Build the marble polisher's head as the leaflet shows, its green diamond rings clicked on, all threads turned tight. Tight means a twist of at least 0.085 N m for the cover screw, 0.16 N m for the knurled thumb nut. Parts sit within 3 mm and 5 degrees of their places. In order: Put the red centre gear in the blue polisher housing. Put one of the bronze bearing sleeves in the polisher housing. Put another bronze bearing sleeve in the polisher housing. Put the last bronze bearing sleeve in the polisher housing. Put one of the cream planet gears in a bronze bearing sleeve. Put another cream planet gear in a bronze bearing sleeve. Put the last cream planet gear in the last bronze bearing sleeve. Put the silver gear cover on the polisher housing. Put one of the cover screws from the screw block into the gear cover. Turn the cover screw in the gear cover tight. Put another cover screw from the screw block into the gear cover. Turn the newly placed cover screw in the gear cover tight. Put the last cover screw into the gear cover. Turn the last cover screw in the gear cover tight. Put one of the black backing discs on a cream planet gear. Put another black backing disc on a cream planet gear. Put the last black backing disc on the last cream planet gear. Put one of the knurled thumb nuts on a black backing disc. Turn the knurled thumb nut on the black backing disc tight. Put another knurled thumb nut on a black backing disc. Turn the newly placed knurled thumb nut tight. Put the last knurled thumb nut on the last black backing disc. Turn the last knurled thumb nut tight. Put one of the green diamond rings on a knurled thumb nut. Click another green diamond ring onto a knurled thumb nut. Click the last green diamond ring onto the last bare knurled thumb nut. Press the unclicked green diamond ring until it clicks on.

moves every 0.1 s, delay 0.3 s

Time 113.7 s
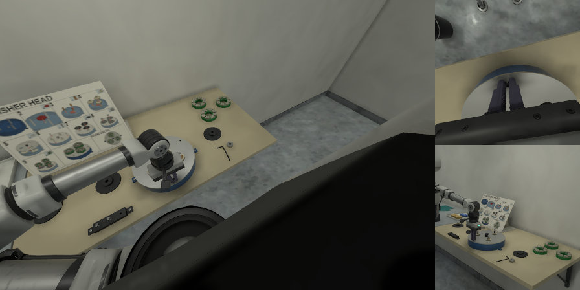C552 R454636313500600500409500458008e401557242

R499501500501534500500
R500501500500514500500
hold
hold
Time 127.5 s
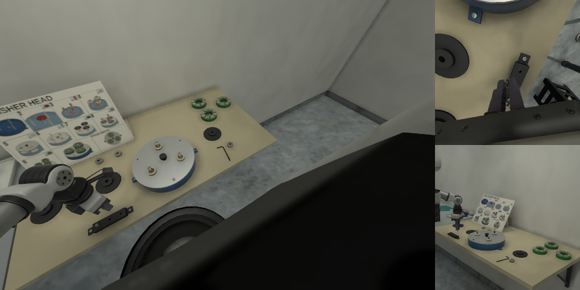C552 R401635288500600499592500462008e415547204

R504494528500461500500
R505494529500462500500
R505494529500462500500e492498527
R505494529500461500500e490509524
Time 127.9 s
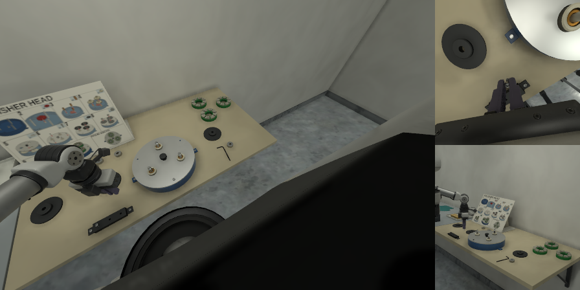C552 R403632300500600500598500518008e410549213

R504494528500461500500
R504495528500461500500
R505495528500461500500
R505496529501461500500
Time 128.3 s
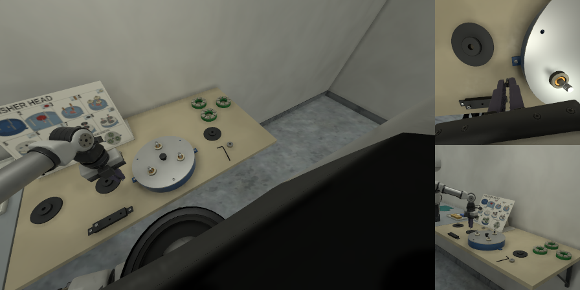C552 R405629313500600499573500568008e406548225

R504497529501462500500e496504526
R504498527500463500500e495510525
R504500523500468500500e497507523
R503502519500474500500e499501519
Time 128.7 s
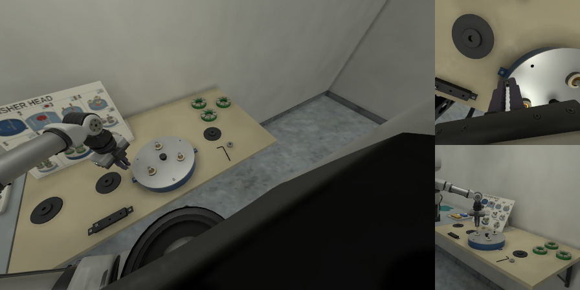C552 R407627325500600500524500597008e405546237

R502505512500483500500e499502512
R501506506500491500500
R500504503500496500500
hold
